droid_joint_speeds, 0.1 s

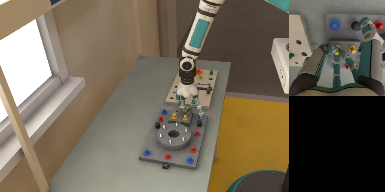R joints -1 49 112 -1 19 -29, 520 9 71, -1 0 -100, 86 50 -1, 8, tips 0 -11 147, 89 -29 145, 7 10 147, -8 11 147, -90 -29 145. Torso joints 874. Base. Camera 439 1168 942, 20 -80 -56, -98 -19 -8

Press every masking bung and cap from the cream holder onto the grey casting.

[0.00, 0.00, 0.00, 0.00, 0.00, 0.00, 1.00, 0.000, 0.000, 0.000, 0.000, 0.000, 0.000, 0.000, 0.000, 0.000, 0.000, 0.000, 0.000, 0.000, 0.000, 0.000, 0.000, 0.000, 0.000, 0.00]
